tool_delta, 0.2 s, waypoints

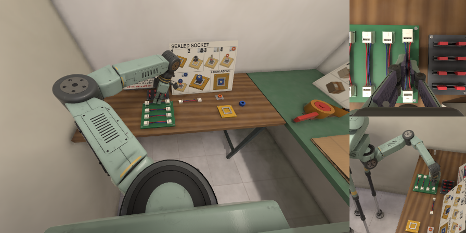R -105 493 501, -35 94 -4, -10 0 99, 8. Base. Camera 1325, 0 79 61, 100 0 0

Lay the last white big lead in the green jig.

R498500502500499500492 B500500500
